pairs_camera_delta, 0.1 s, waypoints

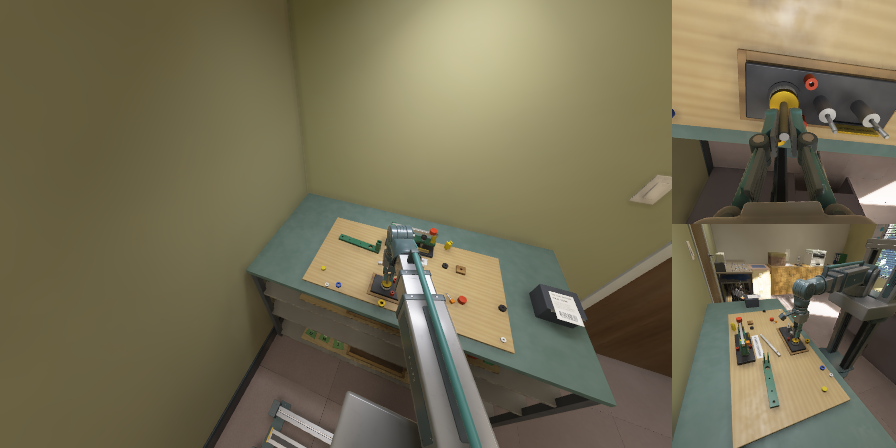R 205 205 873, 0 73 68, 98 13 -15, 10. Base. Camera 844, 0 -73 -69

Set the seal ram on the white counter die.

position x=+0 y=+1 z=+1 rotation rx=+0.5 ry=+0.0 rz=+0.0 grip=+11 | base forward=+0 left=+0 turn_left=+0.0
